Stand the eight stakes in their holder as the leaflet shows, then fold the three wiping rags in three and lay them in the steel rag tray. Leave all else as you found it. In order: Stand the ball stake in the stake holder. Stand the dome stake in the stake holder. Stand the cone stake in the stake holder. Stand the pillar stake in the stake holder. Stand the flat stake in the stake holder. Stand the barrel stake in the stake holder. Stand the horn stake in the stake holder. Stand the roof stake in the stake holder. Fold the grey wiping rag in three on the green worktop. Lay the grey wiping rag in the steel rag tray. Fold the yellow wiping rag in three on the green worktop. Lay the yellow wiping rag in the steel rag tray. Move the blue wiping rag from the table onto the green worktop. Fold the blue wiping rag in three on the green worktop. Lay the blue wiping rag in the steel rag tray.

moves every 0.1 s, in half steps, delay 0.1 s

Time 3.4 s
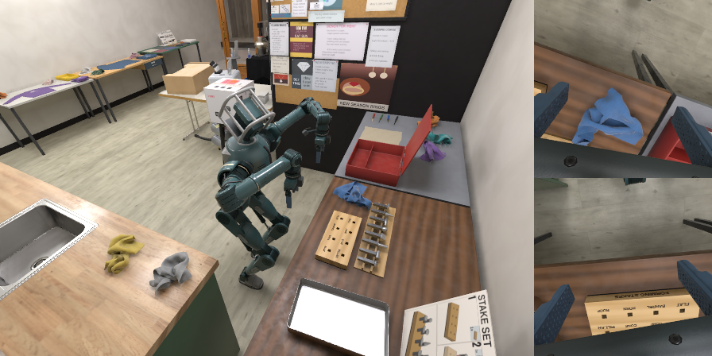C537 R516695466500600499533501594110e456652422 L559689542500600500533500594110e550648615

hold
R500496500 L500496500
R500488500e500488500 L500488500e500488500
R500476500e500476500 L500476500e500476500
R500466500e500466500 L500466500e500466500
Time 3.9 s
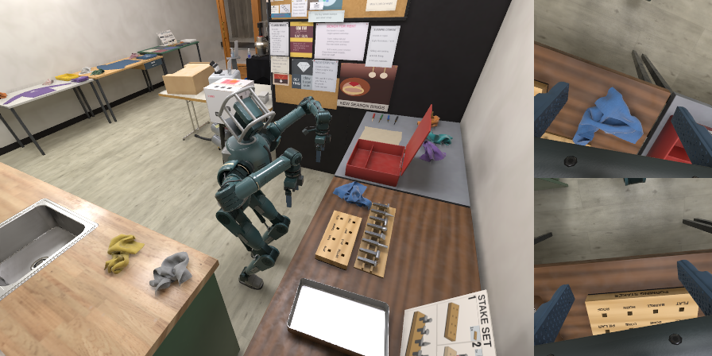C537 R516692466500600499533501594110e456651422 L559687542500600500533500594110e550647615

R500458500e500460500 L500458500e500460500
R500448500e500456502 L500448500e498454499
R500452500e500458502 L500452500e498458499
R500464500e500462500 L500464500e500464500
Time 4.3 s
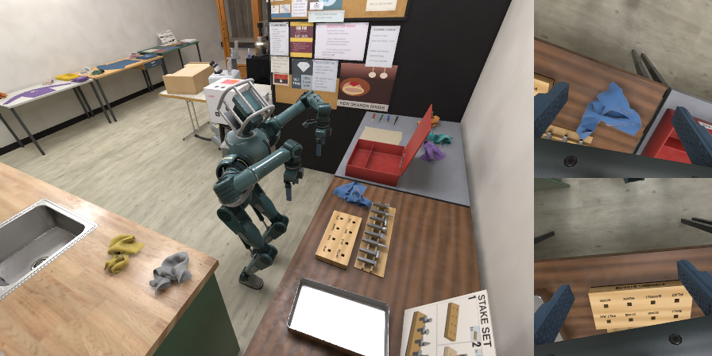C537 R516682466500600499533501594110e456642422 L559677542500600500533500594110e550638615

R500466500e500462500 L500466500e502464500
R500462500e500462500 L500462500e500460500
R500462500e500462500 L500462500e500462500
R500464500e500464500 L500464500e500464500
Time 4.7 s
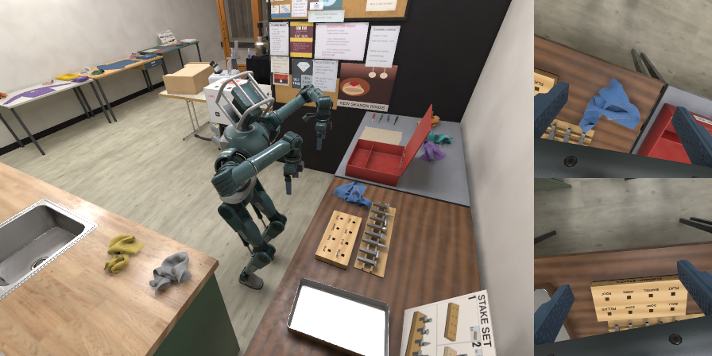C537 R516674466500600499533501594110e456633422 L559668542500600500533500594110e550629615

R500466500e500464500 L500466500e500464500
R500462500e500464500 L500462500e500462500
R500464500e500464500 L500462500e500462500
R500464500e500464500 L500464500e500464500
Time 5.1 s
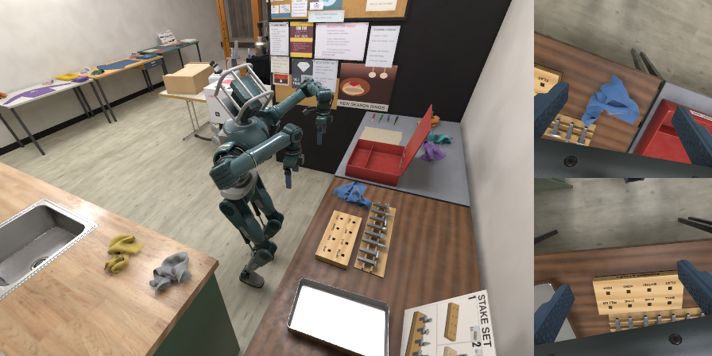C537 R516666466500600499533501594110e456625422 L559660542500600500533500594110e550621615

R500464500e500464500 L500464500e500464500
R500464500e500464500 L500464500e502464500
R500464500e500462500 L500464500e502462500
R500462500e500460500 L500464500e500460500
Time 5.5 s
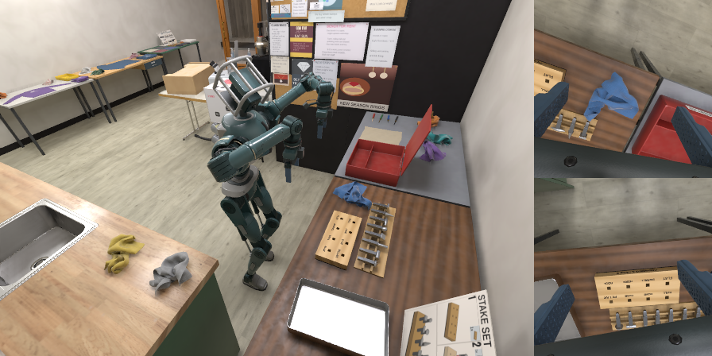C537 R516658466500600499533501594110e456617422 L559652542500600500533500594110e550613615

R500462500e500460500 L500462500e500460500
R500468500e500464498 L500468500e502464501
R500480500e500472498 L500480500e502472501
R500492500
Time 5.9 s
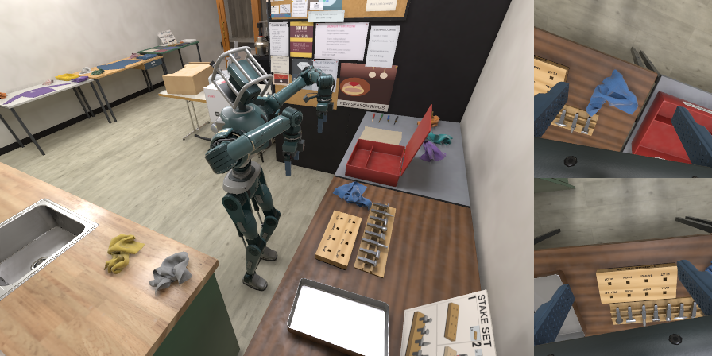C537 R516650466500600499533501594110e456608422 L559644542500600500533500594110e550604615

hold
hold
L500496500
hold
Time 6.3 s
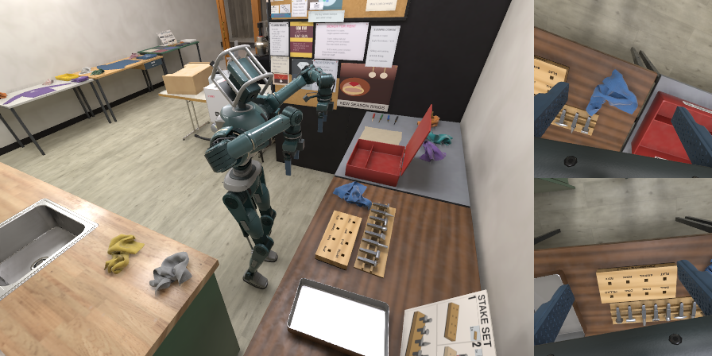C537 R516650466500600499533501594110e456607422 L559644542500600500533500594110e550603615

hold
B506502503
B516507508
B528512514
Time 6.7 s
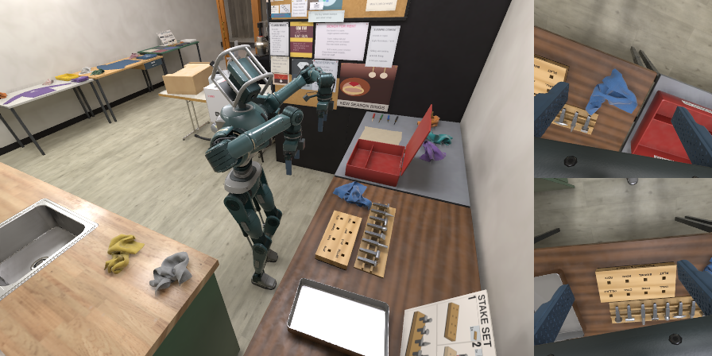C537 R519649466501600499532500595110e460607422 L561644543501600500532499595110e553603616

L509504502 B538517520
B547521525
B553524528
B555525529
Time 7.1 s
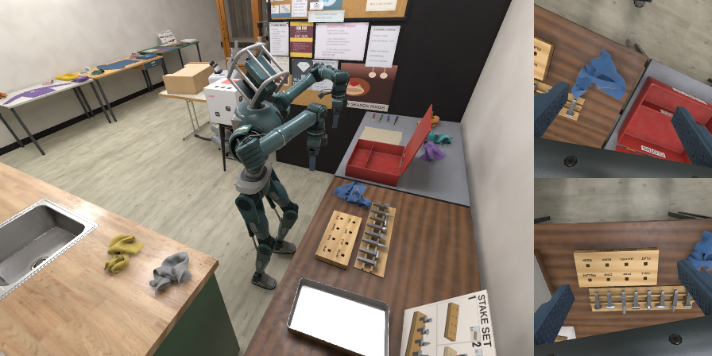C537 R543650472500600499526501596110e481607424 L580644551501600500526500597110e564603623

B555525529
B553523527
B547521525
B539518521
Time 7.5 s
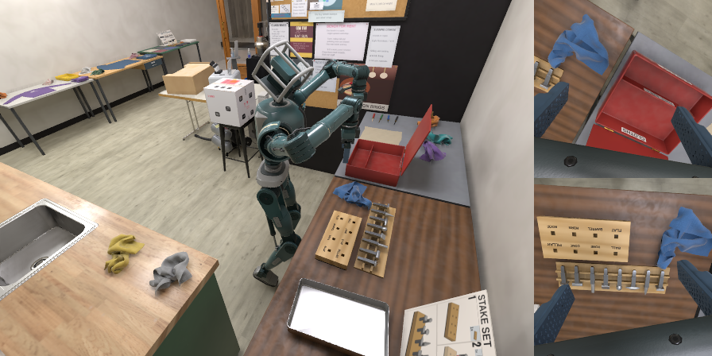C537 R577650483500600499518501598110e519607430 L606644565500600500518500598110e584603635

B530513516
B519508510
hold
hold
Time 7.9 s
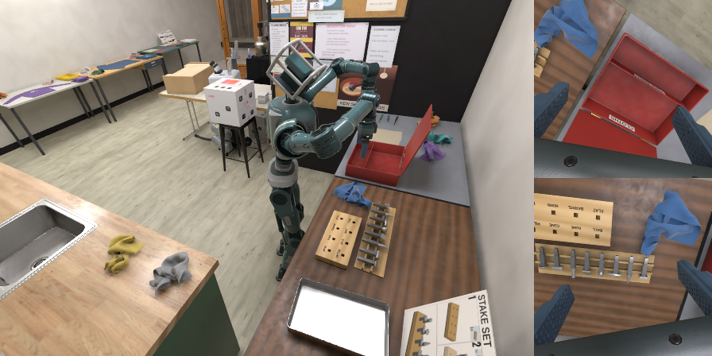C537 R593650490500600499513501599110e541607435 L619644573500600500513500599110e594603643

hold
hold
hold
hold
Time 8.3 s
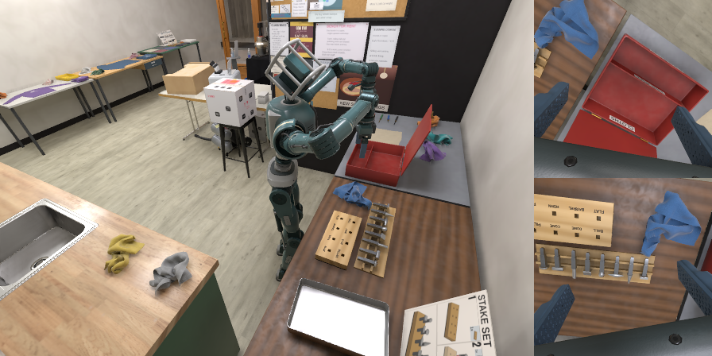C537 R591650489500600499514501599110e540607435 L617644572500600500513500599110e594603643

hold
hold
hold
R503502503502500500500
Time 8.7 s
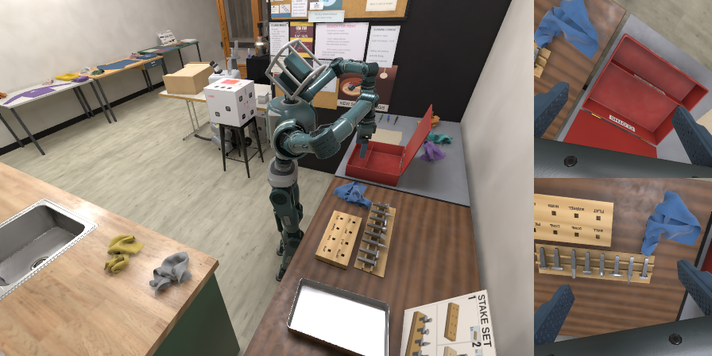C537 R591650489500600499514501599110e540607435 L617644573500600500513500599110e594603643

R502504508506500501500
R503506514508500500500
R507508521513502501500
R509510527516502500500
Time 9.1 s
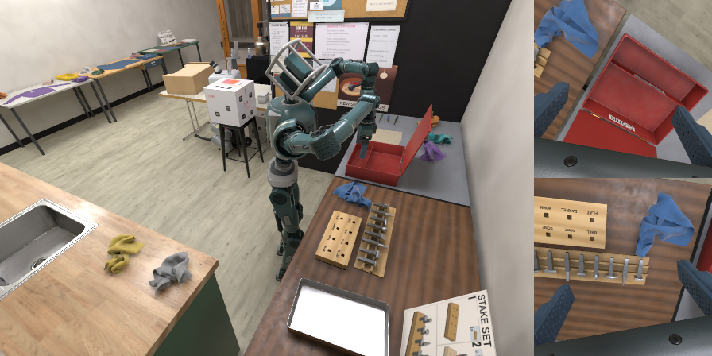C537 R592651492500600504514496599110e541608434 L617644573500600500513500599110e594603643

R511512530521502501500
R513512536523504501500e503508497
R514512542527504500500e503508497
R517510545531506501500e505512497
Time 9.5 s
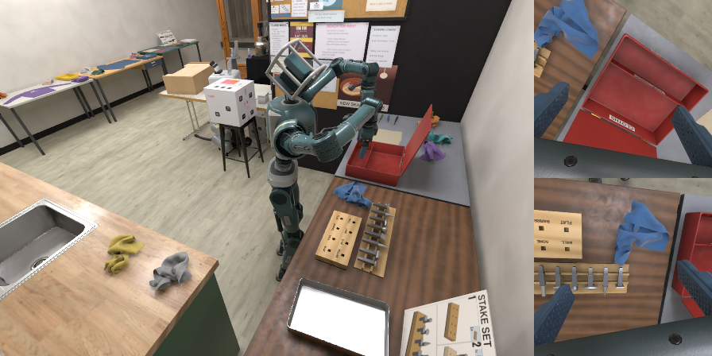C537 R594653499499598520516480597110e542610434 L617644572500600500513500599110e594603643

R520508549535508502500e507518494
R524506550537512501500e507520494
R529502551539514501500e507520494
R533498552541518500500e507522494
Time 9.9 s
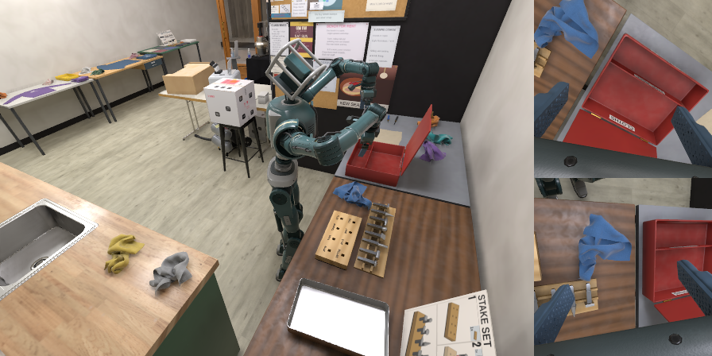C537 R600655512501587549525452584110e544614433 L617644573500600500513500599110e594603643

R539494550544520502500e506524492
R546492544544524502500e506526492
R554490536546530503500e504526493
R560488528546534503500
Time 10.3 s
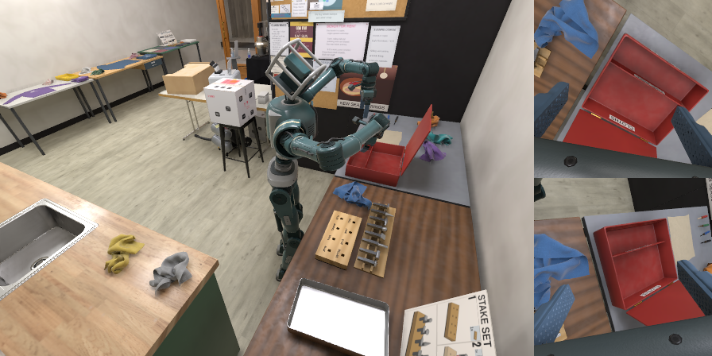C537 R608654521509569572537431562110e546618432 L617644573500600500513500599110e594603643

R568488518546538503500
R577490504547542505500e504534493
R585496485545548506500e501528494
R589504468541554508500e498532492
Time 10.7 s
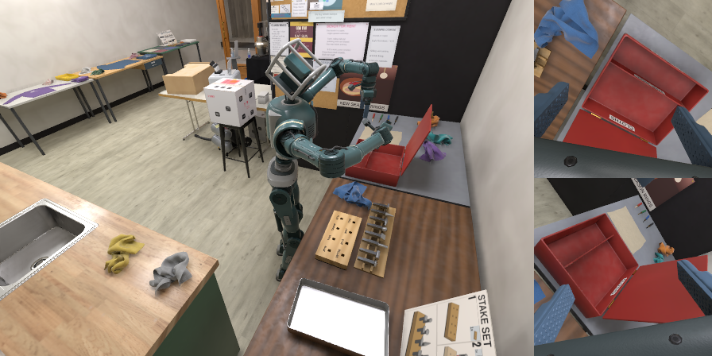C537 R624652524531541586553418520110e547625431 L617644573500600500513500599110e594603643

R591516451539558509500e498534492
R591530433535562510500e499532494
R586546413532566513500e497532495
R575562395529568516500
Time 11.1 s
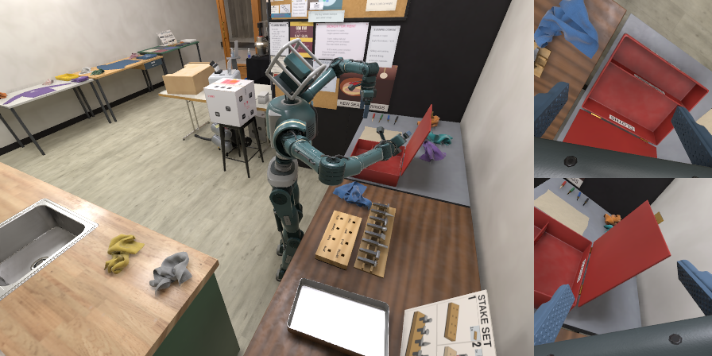C537 R645657512565522572558424471110e547632429 L617644573500600500513500599110e594603643

R563580378523572519500
R545596363520576524500e493530496
R524610352519580526500e493534496
R501624343520584530500e493530498
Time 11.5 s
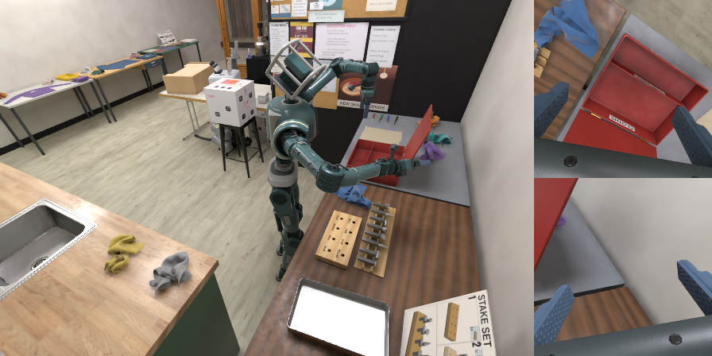C537 R657675485591526531541441430110e546639428 L617644573500600500513500599110e594603643

R477628337525588535500e496526499
R452628337536596537500e498526500
R431622344549610531500e505524503
R424602372559614521500e512518505
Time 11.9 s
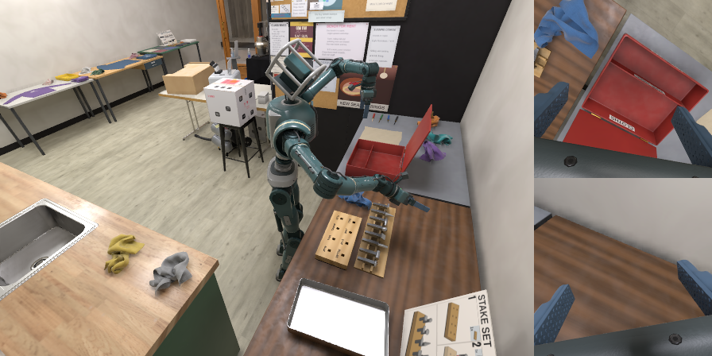C537 R651704449583550476493466406110e545645428 L617644573500600500513500599110e594603643

R431576410562610508500e518512508
R445552441559602496500e518510508
R455538466553598489500e518506508
R460530481548594486500e525504510
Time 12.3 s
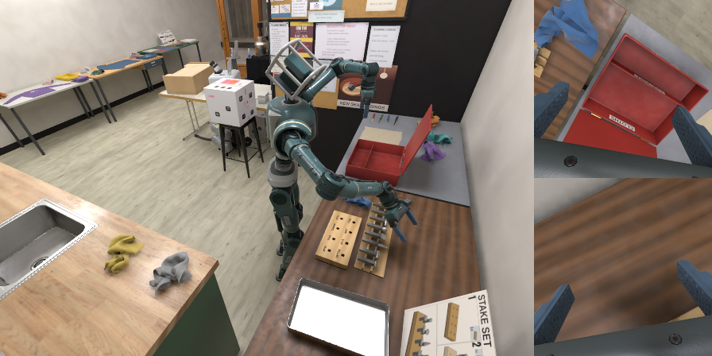C537 R636720429544574449419508442110e548649429 L617644573500600500513500599110e594603643

R468524494544590485500e521504509
R470518503540588486500e521502509
R470514511536586487500e521500509
R473512517531586490500e519500510
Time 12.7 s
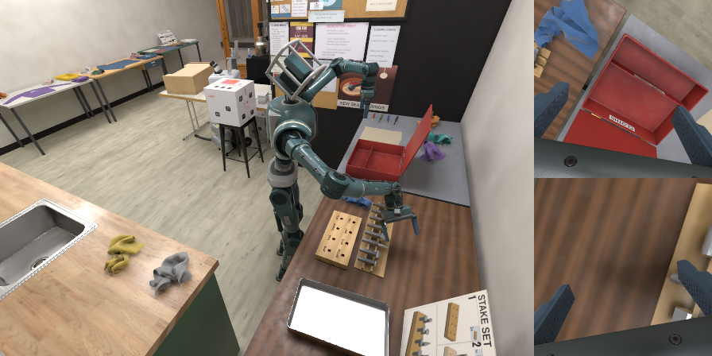C537 R630724429520585452403525503110e552649431 L617644573500600500513500599110e594603643

R475510523527582493500e519500510
R476506528525580494500e516502508
R479502532522578497500e515502509
R479500534519574502500e517504510
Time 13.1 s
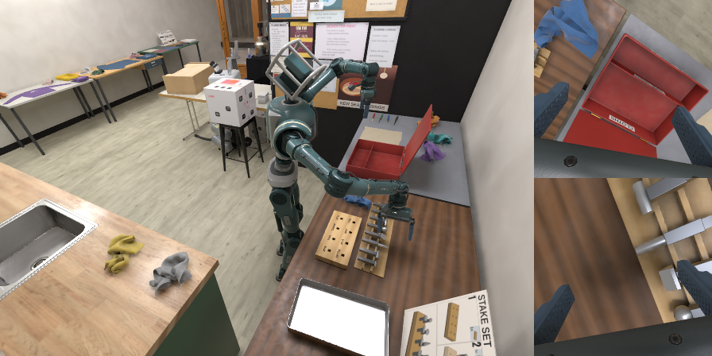C537 R624726435498594465427522564110e556650433 L617644573500600500513500599110e594603643

R480498536517570502500e516500508
R484494537515566504500
R487492538514562507500
R489492538512556507500
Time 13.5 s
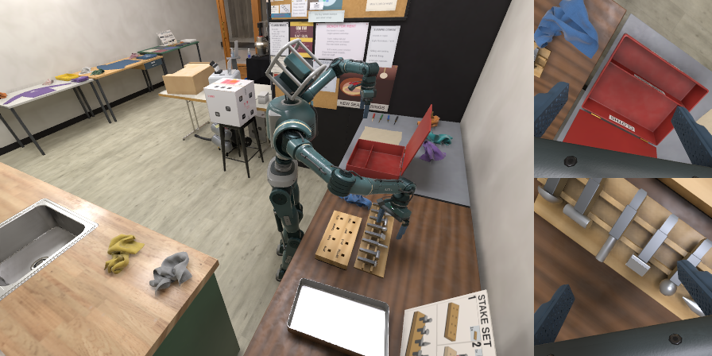C537 R620725443481597483470510595110e559650435 L617644573500600500513500599110e594603643

R490488535510552508500
R492486535509548510500e512498507
R494488532507544513500e515494509
R495488530507538511500
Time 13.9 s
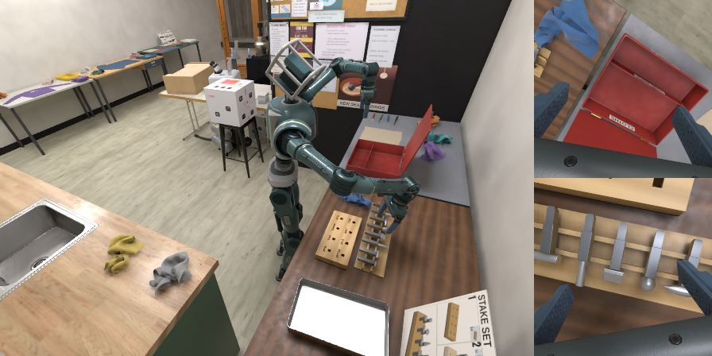C537 R617723451471596500508502600110e561651436 L617644572500600500513500599110e594603643

R496486528506534509500
R497486523506530509500
R497488521504524509500
R498490519504520509500
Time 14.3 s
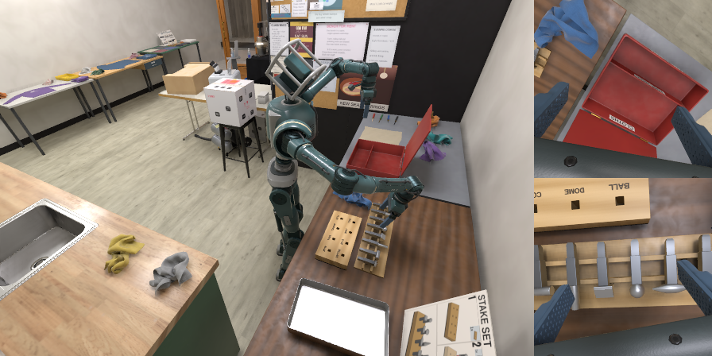C537 R617720456465593512533500594110e563651437 L617644573500600500513500599110e594603643

R499492515504516507500
R500494510501512506500
R499496506501508504500
R499498502500504502500
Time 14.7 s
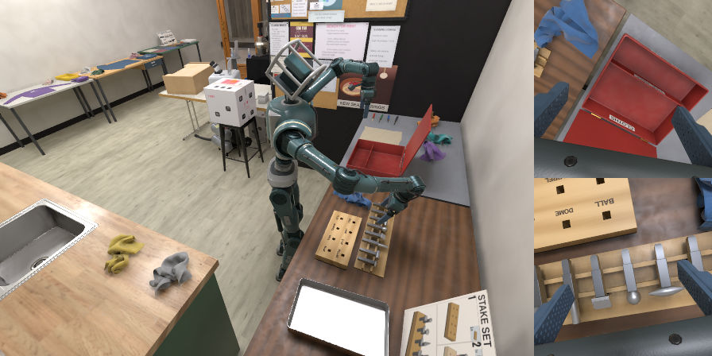C537 R616718459462591518544500590110e564651438 L617644573500600500513500599110e594603643

R500500500500502500500
R500500500
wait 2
R500504500500500500460
R500510500500500500460
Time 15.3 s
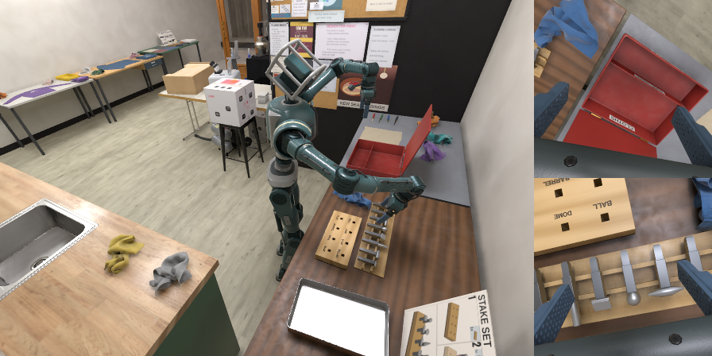C537 R616718460462591519545500589110e564651438 L617644573500600500513500599110e594603643

R500516500500500500460
R500522500500500500460
R500526500500500500460
R500528502500500500460
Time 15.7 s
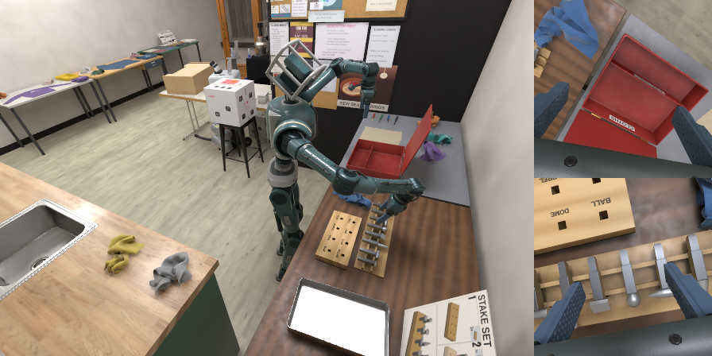C537 R616722460462591519545500589075e564653439 L617644573500600500513500599110e594603643

R499530502500500500465
R499530502
R500530500e508504506
R500530500e506506507
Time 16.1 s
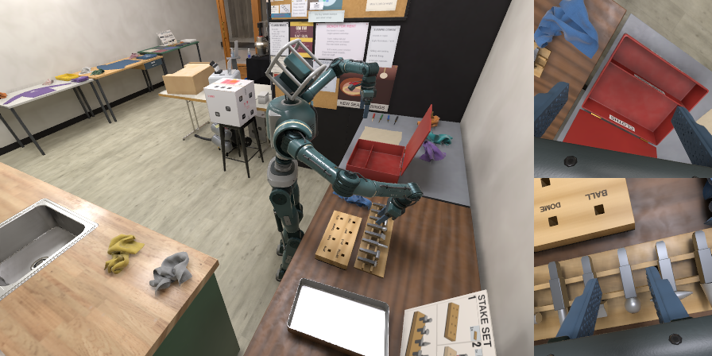C537 R616729460462591519545500589039e565656441 L617644573500600500513500599110e594603643

R500528502
R500530502
R500530500
R500530498
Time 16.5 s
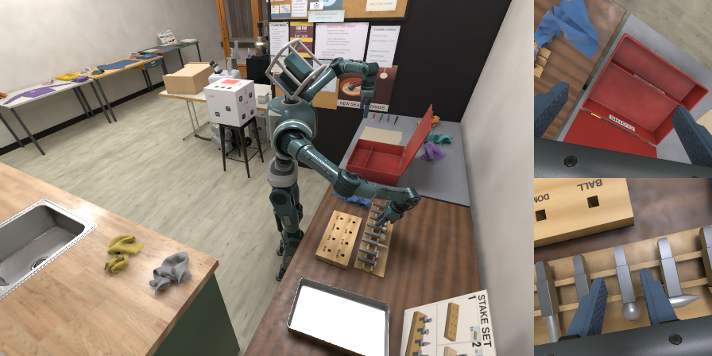C537 R616735460462591519545500589036e566658442 L617644573500600500513500599110e594603643

R500528500
R500526500
R500524500
R500518500
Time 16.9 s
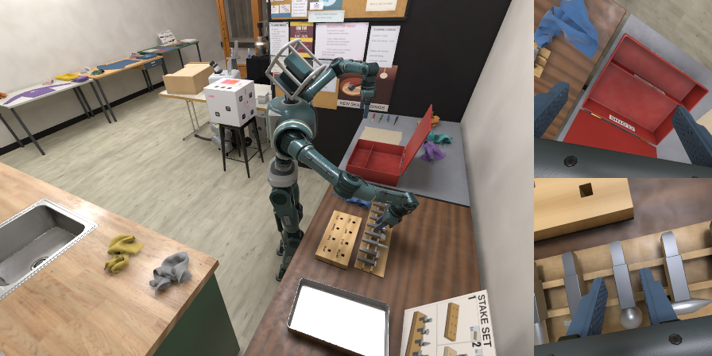C537 R616741460462591519545500589036e567661444 L617644573500600500513500599110e594603643

R500512500
R500508500
R500506500
hold
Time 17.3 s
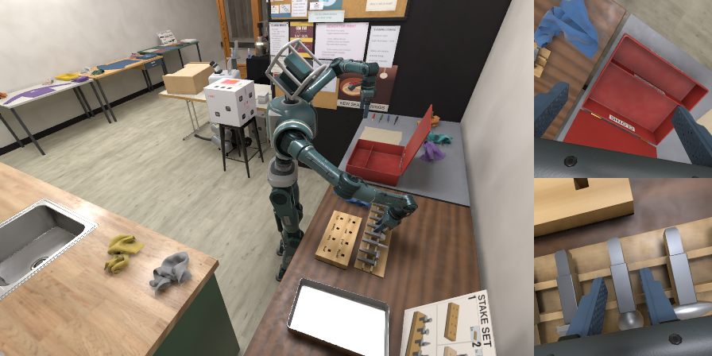C537 R616744460462591519545500589036e568663445 L617644573500600500513500599110e594603643

hold
R502500500500502500464
hold
R500500500
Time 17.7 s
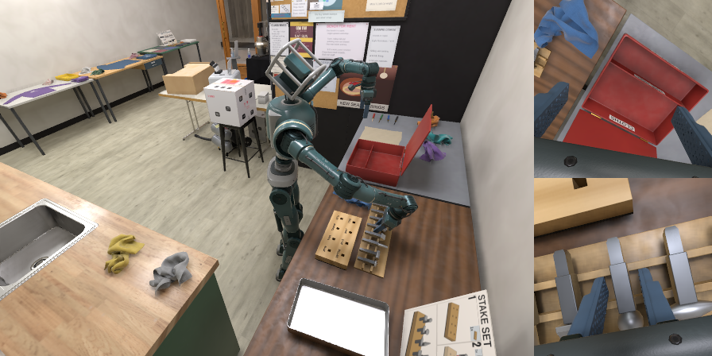C537 R616744460462591519546500589029e568663445 L617644573500600500513500599110e594603643

hold
hold
hold
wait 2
R500492500500500498500
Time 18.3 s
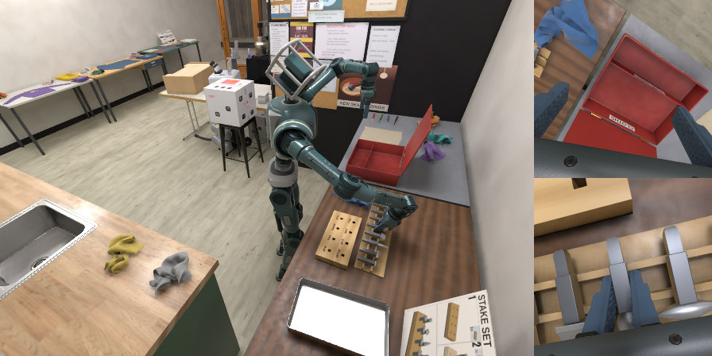C537 R616744460462591519546500589016e568663445 L617644573500600500513500599110e594603643

R500484500
R500476500497500497500
R500474500497498495500
R500470500496500493500
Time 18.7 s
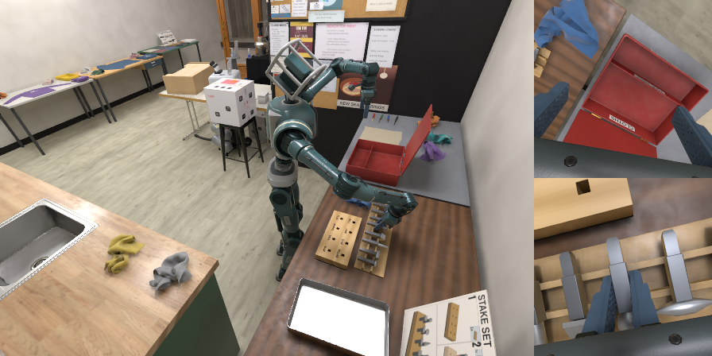C537 R616741460464592518545500589016e566661443 L617644573500600500513500599110e594603643

R499468502496500491500
R492474502493500487500
R488482503492500483500e466472471
R488486503491500482500e462476472
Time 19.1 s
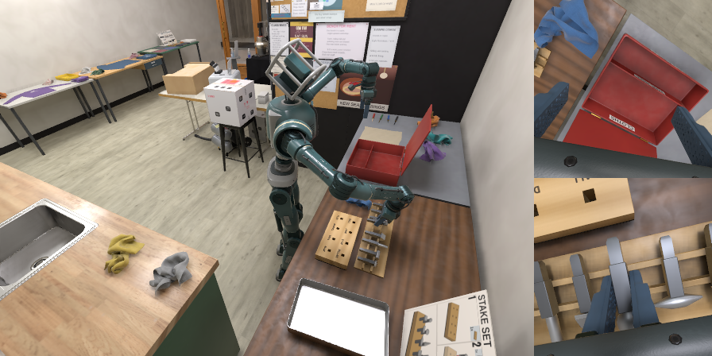C537 R615735460473595514545500589016e561657438 L617644573500600500513500599110e594603643

R487486505489500480500e461482475
R485486506488500476500
R484484504488500476500
R484484504488500476500
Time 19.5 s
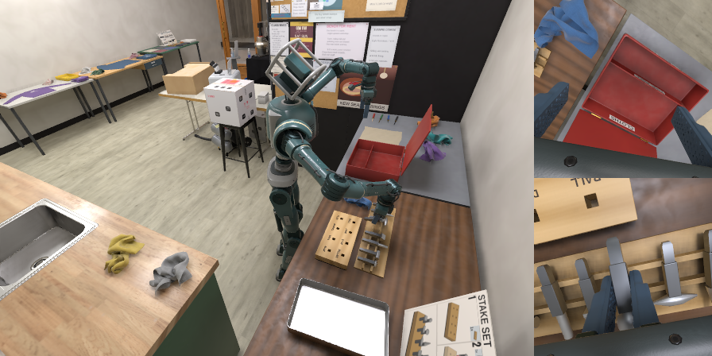C537 R612732461490599505545500589016e553652432 L617644573500600500513500599110e594603643

R487484505488500476500
R487484505487500479500
R486484503487500479500
R484484504488500476500
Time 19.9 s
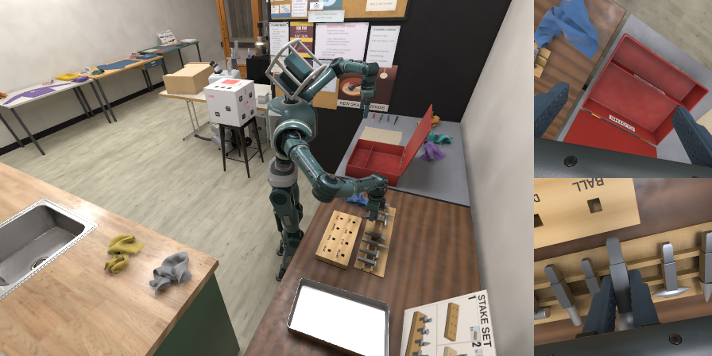C537 R609728462508600496545500589016e544650428 L617644573500600500513500599110e594603643

R484484504488500476500
R484486504488500476500
R485486506488500476500
R487490505486500477500
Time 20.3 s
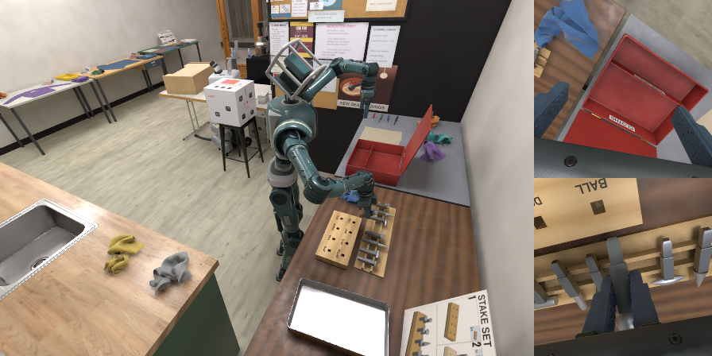C537 R605725463526596487545500589016e536649425 L617644573500600500513500599110e594603643

R486494503486500477500
R488496503488500476500
R486498503488500476500
R486498503486500477500
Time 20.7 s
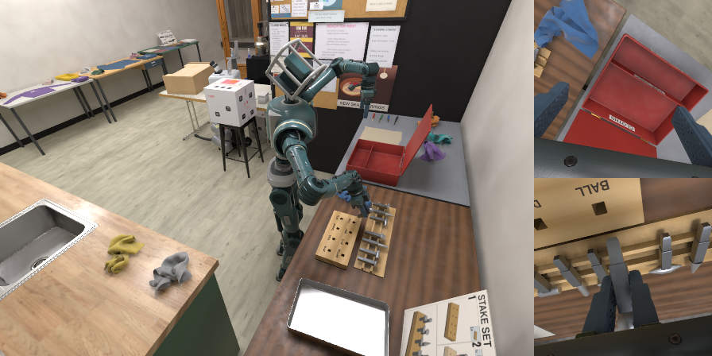C537 R603724464543587478545500589016e530649424 L617644573500600500513500599110e594603643

R488496503486500477500
R488496503488500476500
R486496503488500476500
R487496505486500477500
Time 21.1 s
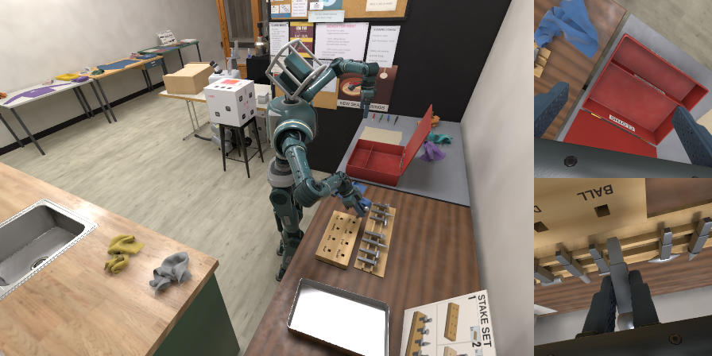C537 R600724464558576470546500589016e527651424 L617644573500600500513500599110e594603643

R487496505486500477500
R487496505486500477500
R486496503488500478500
R488494503488500478500e511514503
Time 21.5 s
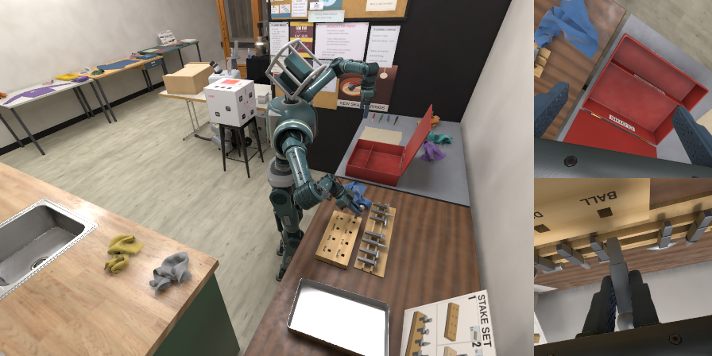C537 R596723466571561464546500589016e527655425 L617644573500600500513500599110e594603643

R489496505489500480500
R493498504490500484500
R492502502493500487500
R494506499495500489500
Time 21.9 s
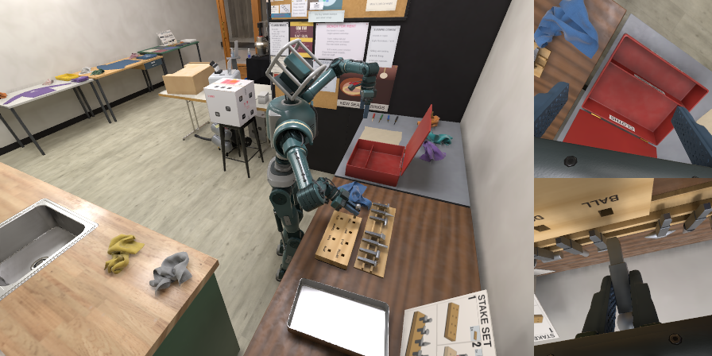C537 R594723466578548460546500589016e530659426 L617644573500600500513500599110e594603643

R494512501496500493500
R497516503497500497500
R498518500
R500514500
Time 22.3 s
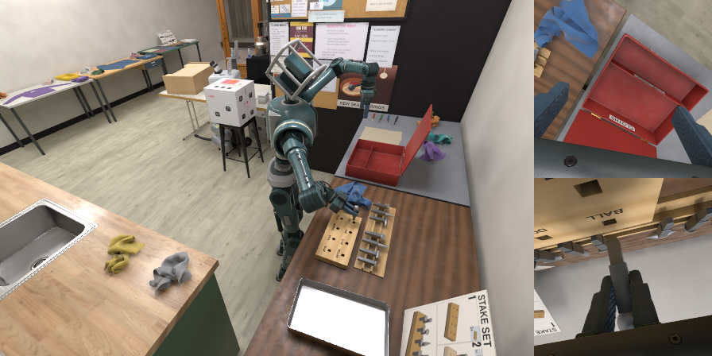C537 R593725467580543459546500589016e531662427 L617644573500600500513500599110e594603643

R500510500
hold
hold
hold
R501502498500498498500
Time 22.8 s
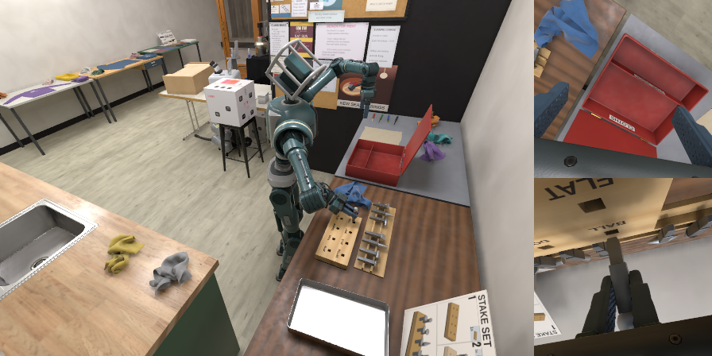C537 R593727467580543459546500589016e532664427 L617644573500600500513500599110e594603643

R503504497
R503504497
R504506499
R502506500
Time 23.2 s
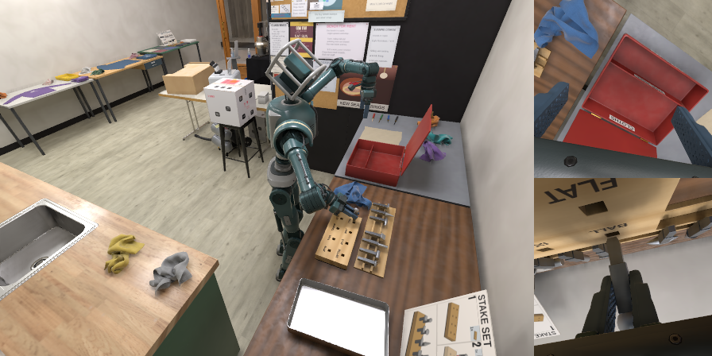C537 R594729466581542459545500589016e532664427 L617644573500600500513500599110e594603643

R500508500
R498508500
R500508500
R500510500
